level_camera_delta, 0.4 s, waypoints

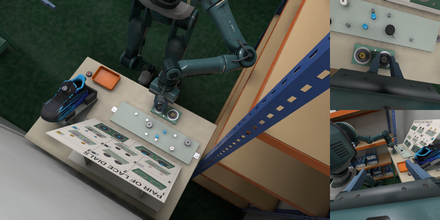R -386 768 748, 81 22 -54, -55 -2 -83, 110. L -8 976 370, -20 92 -34, -86 0 51, 27. Base. Camera 1015, 1 94 34, 100 -1 0

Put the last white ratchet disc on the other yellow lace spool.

R500500500 L508476475500495500503 B500500500
